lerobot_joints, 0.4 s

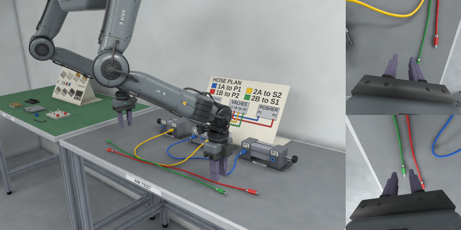R joints -27 -2 21 93 -18 -65 77, 209 -349 67, 0 0 -100, 99 17 0, 31. L joints -35 17 -6 103 -25 -64 123, 178 262 94, -1 0 -100, -100 8 1, 31. Torso joints 771. Base. Camera -451 -1077 591, 53 79 -30, 82 -57 -5
{"right_j1.pos": -27.1, "right_j2.pos": -2.5, "right_j3.pos": 21.3, "right_j4.pos": 92.8, "right_j5.pos": -18.4, "right_j6.pos": -65.2, "right_j7.pos": 76.9, "right_grip.pos": 33, "left_j1.pos": -35.0, "left_j2.pos": 17.1, "left_j3.pos": -5.9, "left_j4.pos": 103.1, "left_j5.pos": -24.9, "left_j6.pos": -64.0, "left_j7.pos": 123.1, "left_grip.pos": 33, "t1.pos": 770.6, "forward.pos": 0.0, "left.pos": 0.0, "turn_left.pos": 0.0}

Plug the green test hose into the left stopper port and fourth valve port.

{"right_j1.pos": -27.1, "right_j2.pos": -2.5, "right_j3.pos": 21.2, "right_j4.pos": 92.8, "right_j5.pos": -18.3, "right_j6.pos": -65.2, "right_j7.pos": 76.9, "right_grip.pos": 33, "left_j1.pos": -40.8, "left_j2.pos": 13.0, "left_j3.pos": -0.1, "left_j4.pos": 103.3, "left_j5.pos": -20.1, "left_j6.pos": -60.8, "left_j7.pos": 128.4, "left_grip.pos": 33, "t1.pos": 770.6, "forward.pos": 0.0, "left.pos": 0.0, "turn_left.pos": 0.0}
